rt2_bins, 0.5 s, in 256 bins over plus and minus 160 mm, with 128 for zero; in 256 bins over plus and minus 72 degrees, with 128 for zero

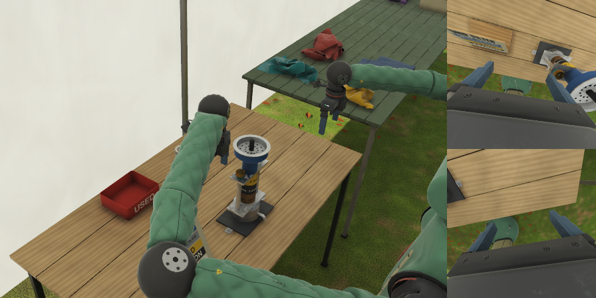R 580 -460 252, 0 0 -100, 0 -100 0, 110. L 719 86 313, 0 0 -100, 0 -100 0, 110. Base. Camera 110 955 1169, 44 -67 -59, -82 -57 4

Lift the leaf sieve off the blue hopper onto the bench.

0 128 128 128 128 128 128 0 128 128 128 128 128 128 0 182 184 114
